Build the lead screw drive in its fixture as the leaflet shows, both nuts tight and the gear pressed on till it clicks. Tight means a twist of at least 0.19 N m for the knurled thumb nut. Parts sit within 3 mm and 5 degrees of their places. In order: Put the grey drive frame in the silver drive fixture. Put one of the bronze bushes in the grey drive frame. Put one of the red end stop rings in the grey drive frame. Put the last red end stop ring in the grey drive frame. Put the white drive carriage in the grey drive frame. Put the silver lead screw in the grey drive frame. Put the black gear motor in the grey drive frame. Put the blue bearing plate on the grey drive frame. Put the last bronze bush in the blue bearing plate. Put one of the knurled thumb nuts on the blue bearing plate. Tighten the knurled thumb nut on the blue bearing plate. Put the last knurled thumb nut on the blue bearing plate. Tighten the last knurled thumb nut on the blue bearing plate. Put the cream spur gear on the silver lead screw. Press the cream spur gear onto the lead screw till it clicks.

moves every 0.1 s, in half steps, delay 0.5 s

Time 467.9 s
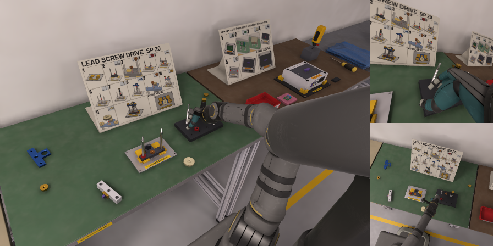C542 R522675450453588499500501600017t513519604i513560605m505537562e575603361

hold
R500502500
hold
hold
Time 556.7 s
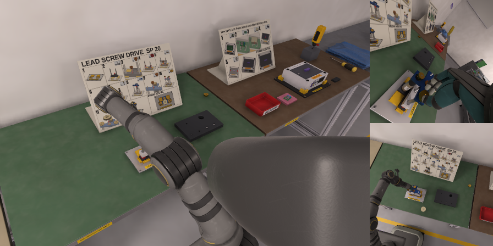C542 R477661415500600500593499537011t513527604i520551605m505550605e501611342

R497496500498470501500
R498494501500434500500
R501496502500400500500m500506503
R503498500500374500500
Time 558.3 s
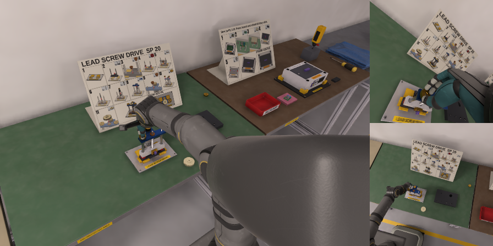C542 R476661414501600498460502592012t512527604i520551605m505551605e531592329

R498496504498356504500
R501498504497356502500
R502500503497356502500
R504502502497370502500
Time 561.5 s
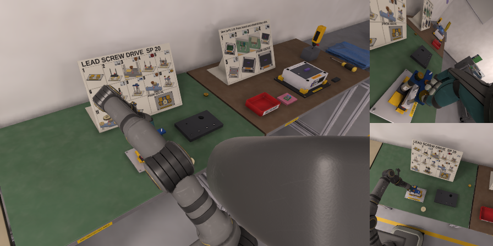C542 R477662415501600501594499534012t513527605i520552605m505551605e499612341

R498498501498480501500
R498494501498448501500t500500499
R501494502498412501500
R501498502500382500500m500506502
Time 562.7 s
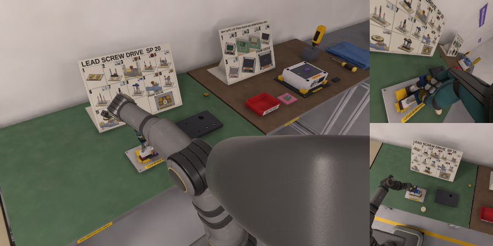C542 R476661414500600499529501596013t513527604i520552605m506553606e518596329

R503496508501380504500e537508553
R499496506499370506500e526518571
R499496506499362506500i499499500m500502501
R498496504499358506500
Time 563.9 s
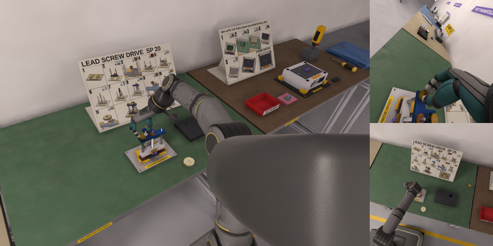C542 R476661415501600501406501467012t513527605i520551605m505552606e532605355

R504514502497620500500
R504514502497638500500
R506514501497646500500
R506514501497648500500m500503502
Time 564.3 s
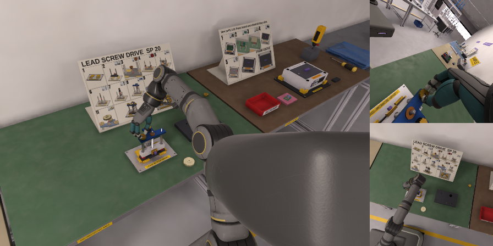C542 R476662415500600501425500433011t513527605i520551605m505550605e528615364

R506514501498646501500t503500499
R504514499498640501500
R504514499498632501500m500503503e480478424
R502514499498624501500e471488441
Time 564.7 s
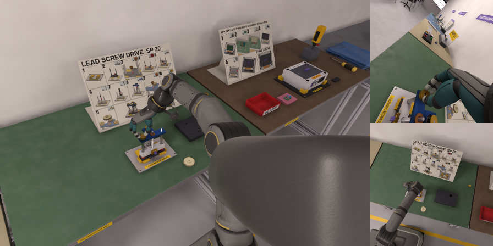C542 R476662415500600501400500495011t511527605i520551605m505550604e534600349

R499514498498618501500t502500501i501500500e459496456
R499514498498620501500m501504504e448504470
R497512500500626503500e432512482
R498512501500636500500
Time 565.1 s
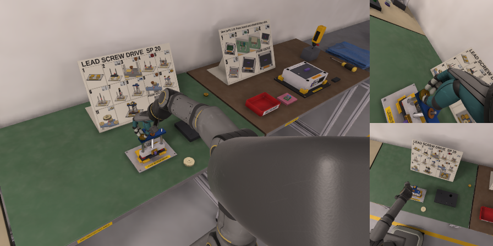C542 R477662415501600500425501566011t513527604i520552606m505551603e533593333

R498512501502642499500i500499499m501505504
R498512501502646499500t500499500
R497512500502648499500i499500500m500505504
R497512500502648499500m500505504
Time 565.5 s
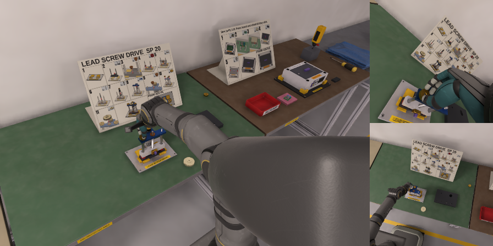C542 R477662415500600499481501598011t513528604i521552606m505551604e526593328

R497514500500644500500
R499514498500610500500t499500500m500506504
R498516497497568500500
R498516497497530500500
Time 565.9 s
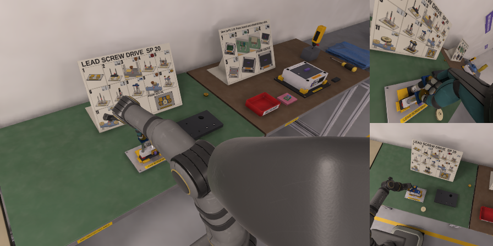C542 R477662415500600500555500583011t514527604i520551605m506551605e510600330

hold
Rm500507503
hold
R497510500500496503500
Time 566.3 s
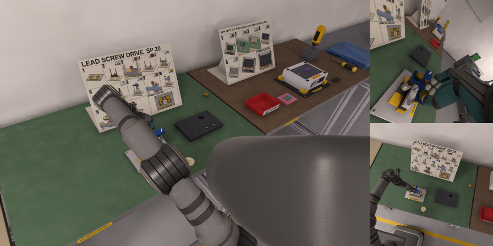C542 R477662415500600501594499533012t513527604i520552605m506551605e498613340

R498502501500484503500
R498494501500460503500m500507504
R498494501498424501500m500507503
R501496502500392500500
R503498500500370500500m500500499
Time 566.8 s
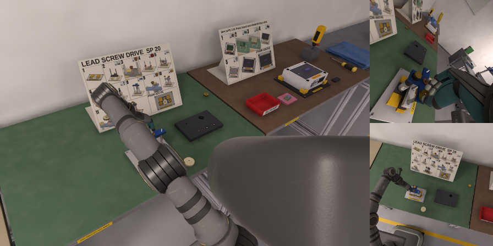C542 R477662415501600500596499529012t513527604i520552605m505551605e498614341

R502498499501360502500m500495498
R502500499500358503500m500495497
R499500498500360503500
R502500499501366502500
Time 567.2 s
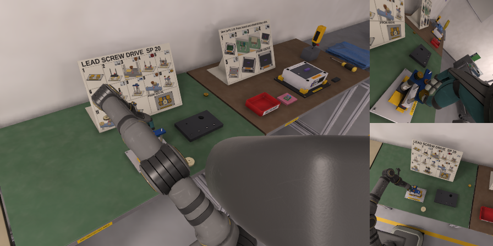C542 R476661415500600500585500552015t513527604i520552605m505557608e503606334

R500498500501372502500m500499500
R502496503501378502500e559490517
R504496505501384502500
R503496508501382502500e539506549
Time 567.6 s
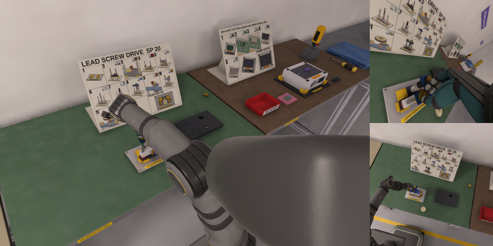C542 R476661415500600499525501597013t513527604i520552605m505553606e520595327

R502496506501374504500
R499496506499364506500
R498496504498358507500i500498500
R498496504497356505500m500501500
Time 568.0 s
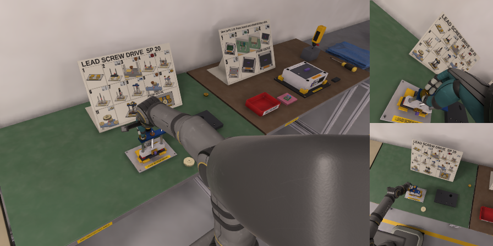C542 R476662414502600499456502590012t513527604i520552605m505551605e530592329

R500496503497356505500
R502496503495358504500i500501500
R502498503497358502500i500501500
R504504502497386502500
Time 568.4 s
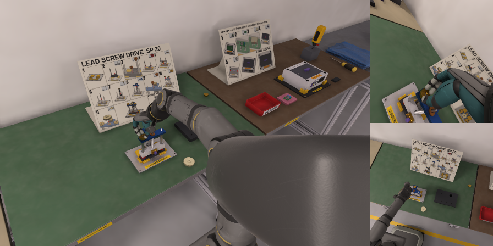C542 R477662414503600500409502540012t513527604i520552605m505551605e533595340

R504514502498434501500
R503516500497500500500
R502514499497564500500
R503512500499610498500
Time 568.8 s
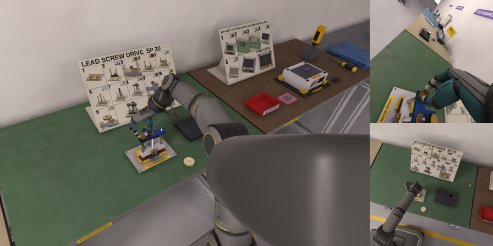C542 R476661415501600501407501463012t513527604i520551606m505552605e530608358

R504512502499636498500m500501502
R504512502497644500500m500502502
R506512501498648501500t501501500
R506512501498646501500t502502500m500503503
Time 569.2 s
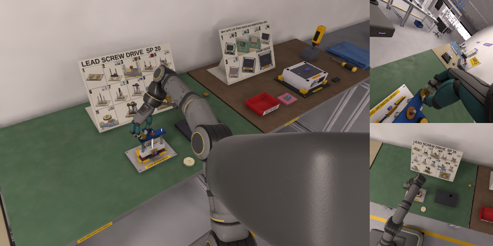C542 R476662415500600501424500435012t513527604i520551605m505551604e528612363

R506512501498642501500
R504514499498636501500
R503514500498626501500t502501500m501503503e475486436
R502514499498620501500e461494451
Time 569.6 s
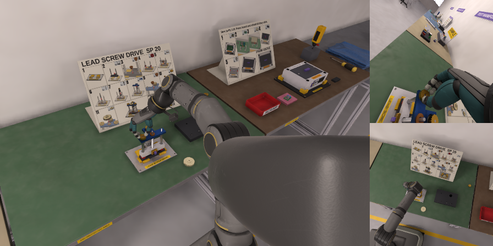C542 R476662415501600501400501499012t511526604i520552605m505550604e533598346

R499514498498618501500e453502466
R499514498500622503500i500499499m500503504e443508479
R498514501501628502500m500503504
R498512501500636500500m500504504
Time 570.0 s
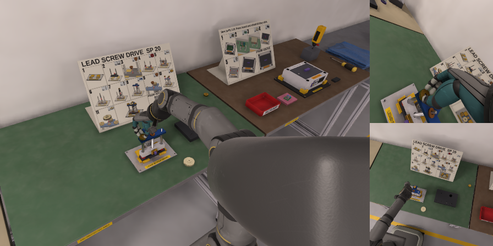C542 R477662415501600500428501569011t513527604i520552606m505551604e532593332

R498514501502642499500t500499500
R498514501502648499500t499499500i500500501
R497512500502648499500
R497512500500648500500m501506504
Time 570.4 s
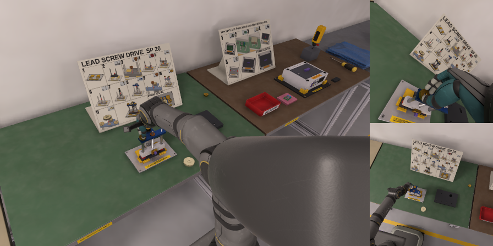C542 R477662415500600499484501599011t513528604i520552605m505551604e524593327

R498514497500626500500
R498514497498584501500
Rm500506503
R497516500498516501500
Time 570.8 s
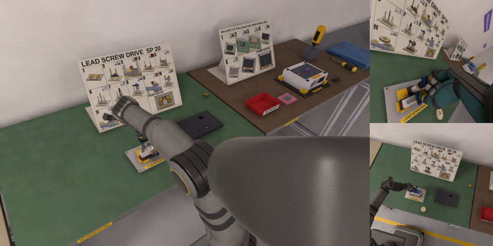C542 R477662415500600500557500582011t513527604i520551605m505550605e507602331

hold
hold
Rm500506503
R497514500m500507503
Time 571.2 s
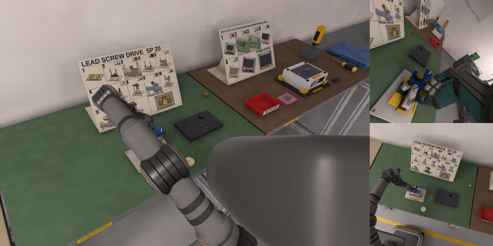C542 R477662415501600501594499533012t513527604i520551606m506551606e498613340

R497506500498490501500
R497496500498474501500
R498494501498438501500
R501494502500402503500
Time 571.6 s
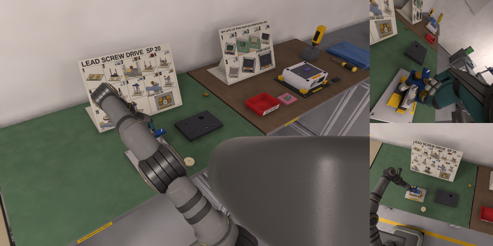C542 R477662415501600501596499529011t513527604i520551606m506551605e498614341

R503498500500376503500m500503501
R502498499500364503500m500496498
R502500499500358500500m500495497
R502500499500358500500
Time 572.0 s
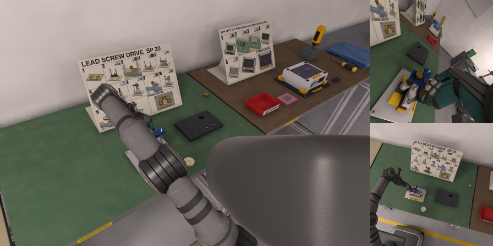C542 R476661415501600500591499541013t513527604i520551606m505554607e499611338

R502498499501362502500m500498499
R502498499500370503500
R501498502500376503500e566486512
R504498505501382502500
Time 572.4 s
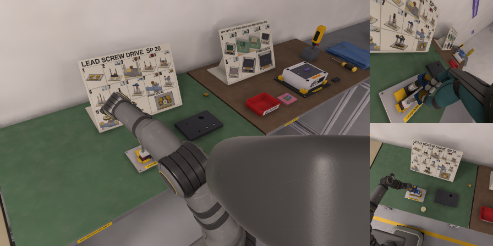C542 R476661415500600499542501591013t513527604i520551606m506554606e514598329

R505496506502384503500i500499499e542502540
R502496506501376504500e532512556
R499496506499368506500
R498496504499360506500
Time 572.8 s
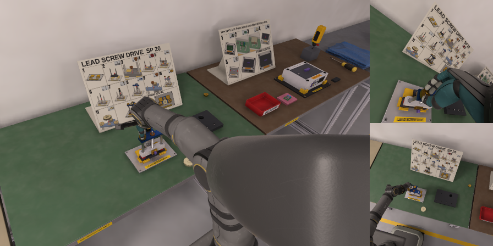C542 R476662414501600498469502595012t513527604i520552606m505552605e527593327

R498496504499358506500
R501496504497358505500
R501496504495358504500
R502498503497358502500
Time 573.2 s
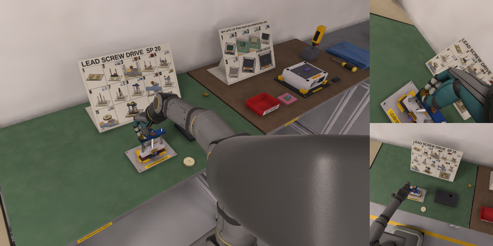C542 R477662414503600500417503556012t513527604i520553605m505551605e533594335

R502502503497368502500
R504510502
R504516502497470500500
R504514499497540500500
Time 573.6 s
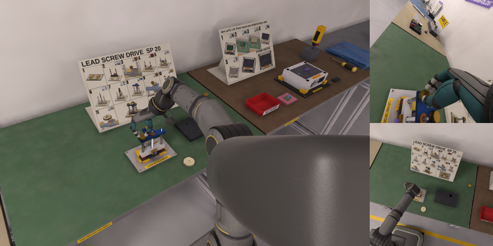C542 R476661415501600501402501481012t513527604i520551605m505552605e532602352

R504514499499594498500
R504512502497628500500
R504512502497642500500t501501500
R506512501498646501500m500502502
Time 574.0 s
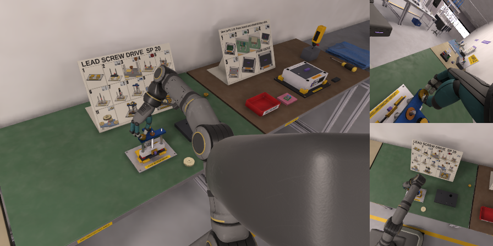C542 R476662415500600501427500432012t513527604i520551605m505551605e527615364

R506512501498648501500t502501500
R506512501498644501500t503502500
R504514499497638500500m500503503
R504514499498630501500t503501500e478480431
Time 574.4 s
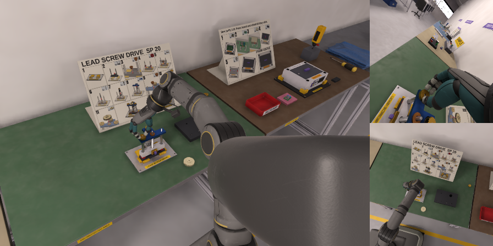C542 R476662415500600501402500481012t511526604i520551605m505550604e532603352

R502514499498622501500e468490447
R499514498500618503500e456498461
R497512500500620503500m500503504
R497512500500624500500i500500501
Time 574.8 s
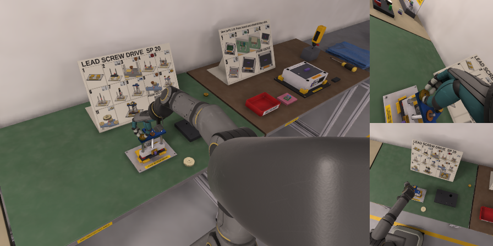C542 R476662415501600500417501556011t512527604i520551605m505551604e533594335

R498512501500634500500m501504504
R498514501500640500500t499500500
R498514501502646499500i500500499
R500514500502648499500
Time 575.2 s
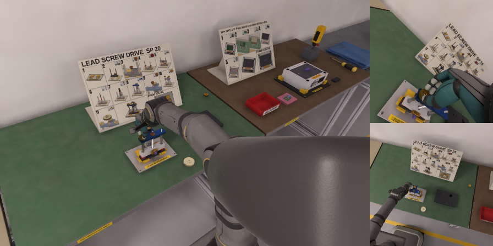C542 R477662415500600500469500595011t513528604i520552605m505551604e528593328

R499514498500648500500t499499500
R499514498500640500500m500505503
R496514498498602501500m500506503
R496514498497558500500
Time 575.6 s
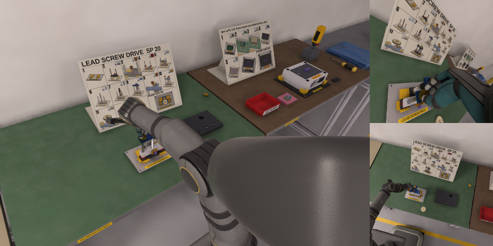C542 R477662415500600500541500591011t513528604i520551606m506551605e514597329

hold
hold
R500514500498504501500
hold
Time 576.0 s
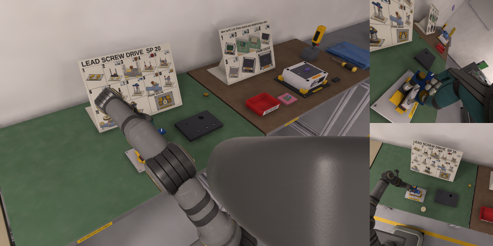C542 R477662415500600501592499539012t513527604i520552605m506551605e500611339

R498508501498496501500m500506503
R498498501498482501500
R498494501500454500500
R501494502501416502500m500506503
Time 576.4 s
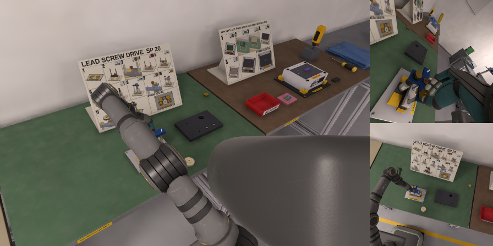C542 R477662415501600500596499529012t513527604i520552605m506551605e498614341

R503496500501386502500
R502498499500366503500m500499499
R500498497498360501500m500495497
R499500498500358500500
R500498500501360502500
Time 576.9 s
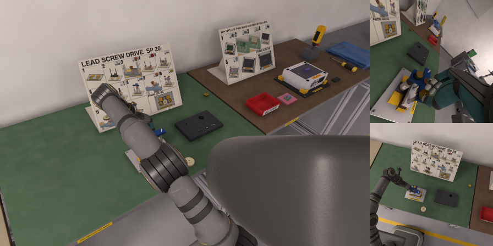C542 R476662415501600500591499542013t512527604i520552605m505554607e501609337

R502500499501366502500
R503498500500374503500
R502496503501380502500e555492518
R502496506501384502500
